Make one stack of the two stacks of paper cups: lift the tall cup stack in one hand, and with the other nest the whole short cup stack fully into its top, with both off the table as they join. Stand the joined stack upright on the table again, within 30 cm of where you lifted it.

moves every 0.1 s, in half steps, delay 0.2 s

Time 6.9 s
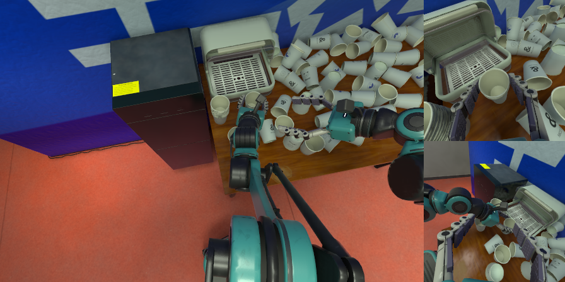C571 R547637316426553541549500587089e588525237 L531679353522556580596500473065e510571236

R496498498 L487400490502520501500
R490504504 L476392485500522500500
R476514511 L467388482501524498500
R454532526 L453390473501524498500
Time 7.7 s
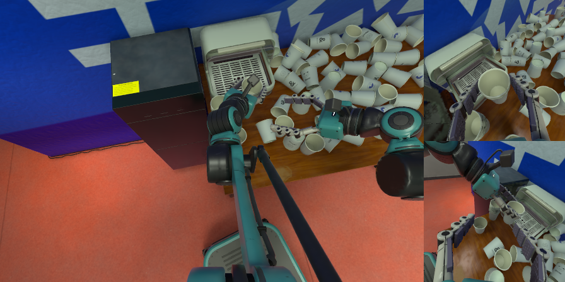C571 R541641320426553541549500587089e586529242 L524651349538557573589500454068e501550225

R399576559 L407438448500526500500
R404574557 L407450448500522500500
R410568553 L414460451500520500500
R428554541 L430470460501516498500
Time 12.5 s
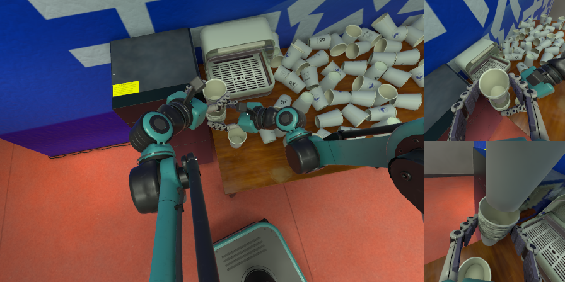C571 R497668333423553535541499591067e561555263 L495630332545556570584500446065e487534209

hold
hold
L501500498
L499506497
L499522497
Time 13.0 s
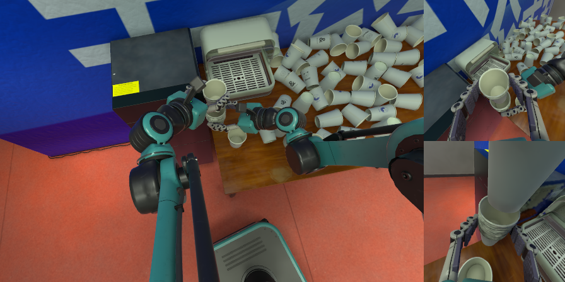C571 R497668333423553535541499591067e561555263 L495630332545556570584500446065e487533209

L499538497
L498558499
L498570499
L499574497
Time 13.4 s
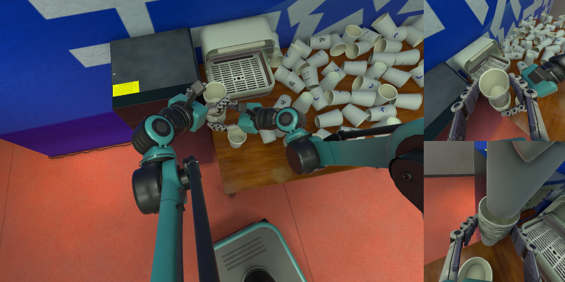C571 R497668333423553535541499591067e561555263 L495634332545556570584500446065e487535211

L499570497
L500556496
L499542497
L499526497
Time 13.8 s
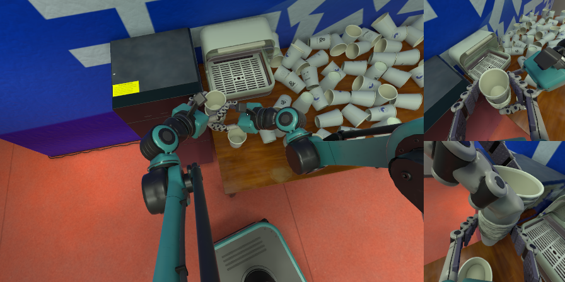C571 R497668333423553535541499591067e561555263 L495646332545555570584500446065e485542217

L499514497499500502503
L501506498
hold
L501502498500500500500
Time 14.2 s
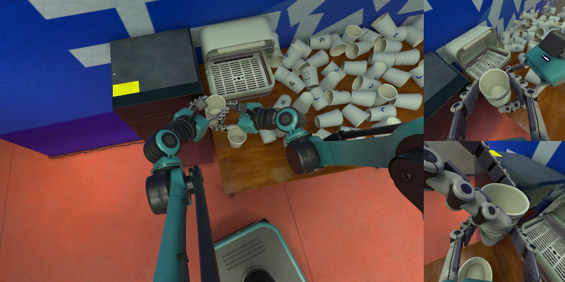C571 R497668333423553535541499591067e561555263 L494651332545556570584500446068e484545220

L499504497
L499508497
L499508497
L499506497
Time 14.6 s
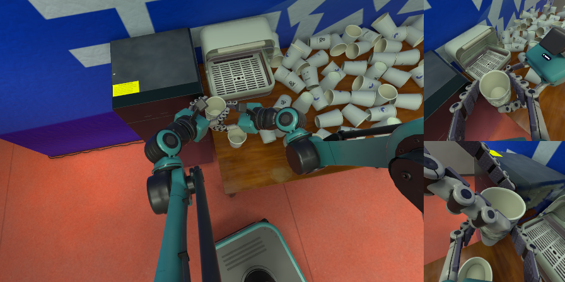C571 R497668333423553535541499591067e561555263 L495652332545556570584500446068e484546220

hold
hold
hold
L499500497499500502515
hold
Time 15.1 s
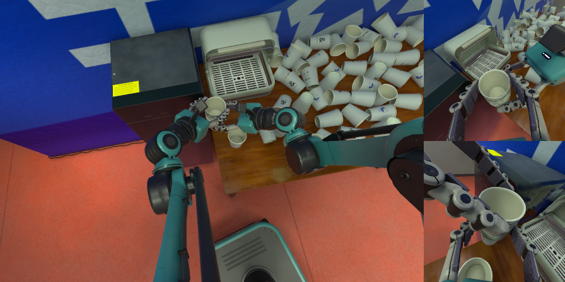C571 R496668333423553535541499591067e561556263 L495653332545556570584500446068e484547221

hold
hold
R501496498
R503498503 L497490492
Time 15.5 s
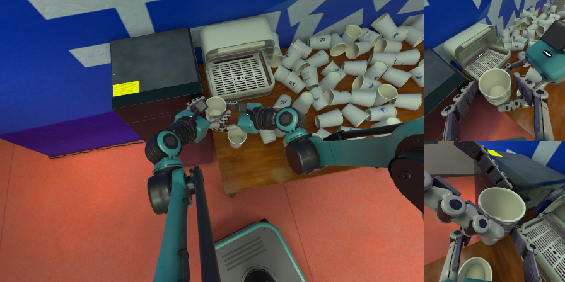C571 R497668333423553535541500591067e561555263 L494653332545556570584500446083e484547221

R507500514 L490480483
R516510535 L474458459
R524522556500502500500 L460436435
R526544561 L448416417
R524560556 L445410409
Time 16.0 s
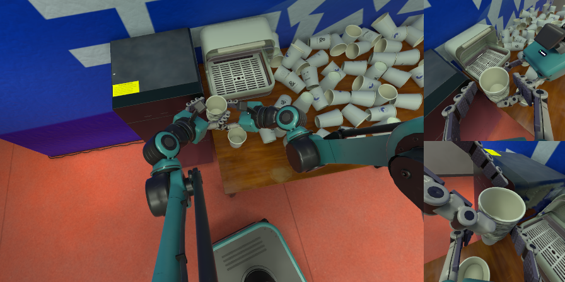C571 R497669335423553535541500591067e561556263 L493651330545556570584500446083e484545219

R518566536500502500500 L450418418
R511558520 L459434433
R506540507 L475456457
R502524501 L487476475
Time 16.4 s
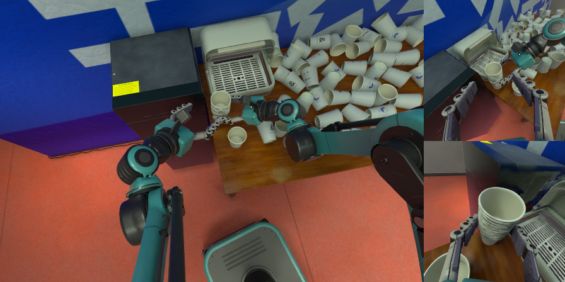C571 R501677344423553535541500591067e564566269 L485638317544557570584500446083e482533207

hold
R499502497501500498510
R499500497501500498503
hold
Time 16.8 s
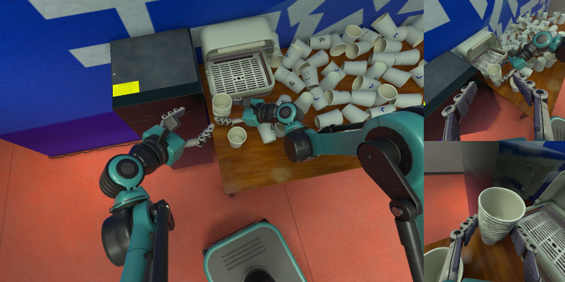C571 R502682345423553536542500591067e564571271 L482633312544556570584500446083e482529201

hold
hold
hold
hold
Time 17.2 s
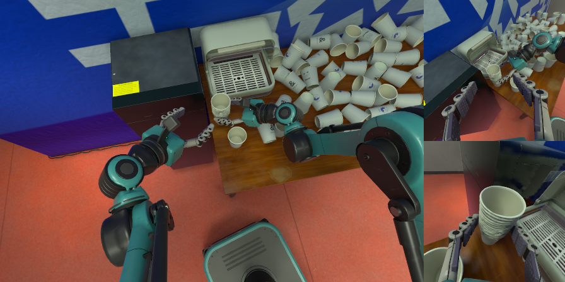C571 R502683345423553536542499591070e563571271 L482633312545556570584500446083e481529201

L501496498
hold
L503496499
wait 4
R501496498500500500515
